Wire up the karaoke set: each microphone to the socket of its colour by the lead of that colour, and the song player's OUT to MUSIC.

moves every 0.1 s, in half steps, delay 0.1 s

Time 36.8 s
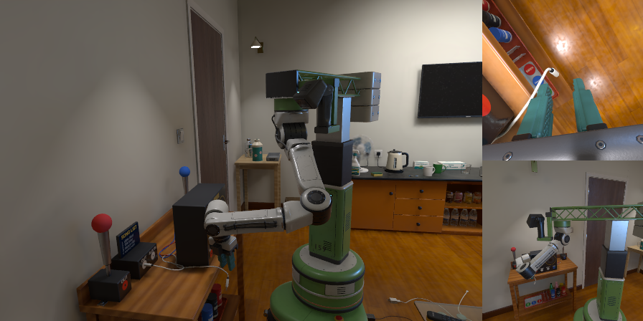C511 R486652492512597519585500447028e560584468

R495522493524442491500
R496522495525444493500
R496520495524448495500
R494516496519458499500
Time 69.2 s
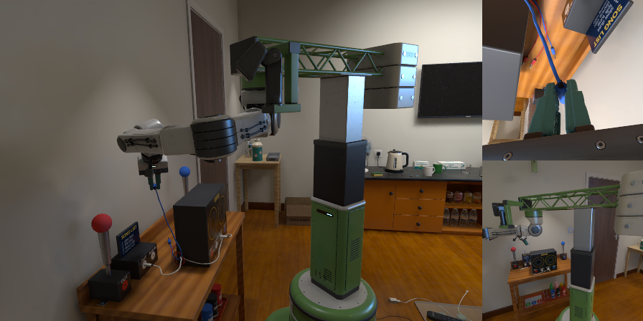C511 R422574499485588544406500467013e487519413

Re501546504
Re505576507
Re502582512
Re500580517
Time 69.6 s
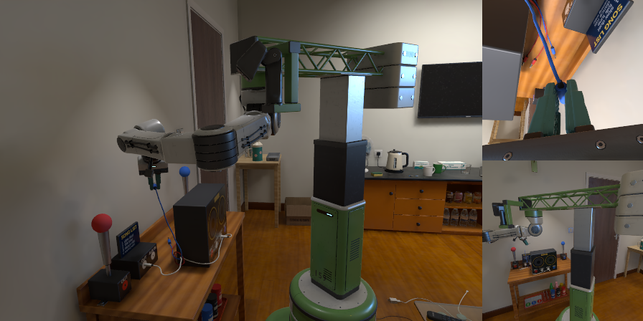C511 R422574500485588545406500467013e488528413

Re498578522
Re499576524
Re496574529
Re496574534
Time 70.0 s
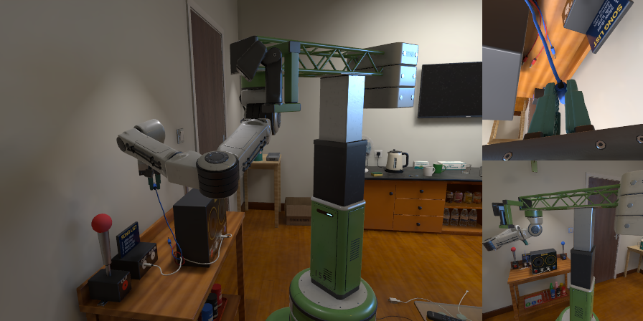C511 R422574499485588544406500467013e488545418

Re495572536
Re494568539
Re493556537
hold
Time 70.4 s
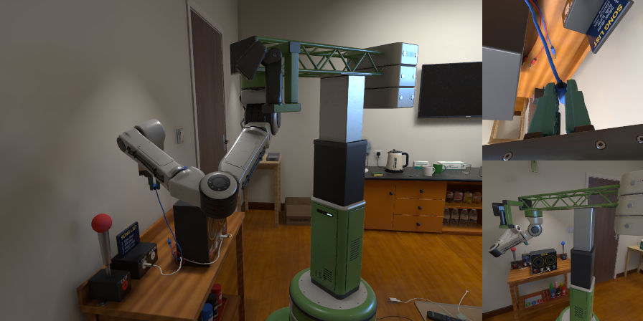C511 R422574499485588545406500467013e487560425

hold
hold
R504474499503498503500
R505448496508496503500
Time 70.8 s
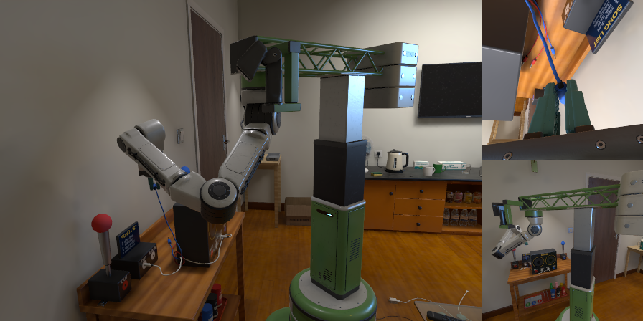C511 R422574499485588544406500467013e486563428

R508428493510496503500
R508422493512496504500
R508418493512496504500
R508416493510494505500
